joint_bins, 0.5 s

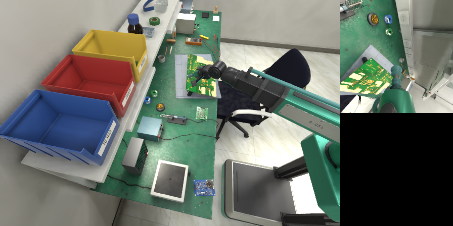R joints 27 89 58 76 -1 -39 -106, 729 -348 313, 68 -36 -64, 67 -2 74, 40. Torso joints 691. Camera 693 328 927, 13 -55 -83, -98 -20 -1

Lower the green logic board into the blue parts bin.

134 108 101 101 130 125 106 255 128
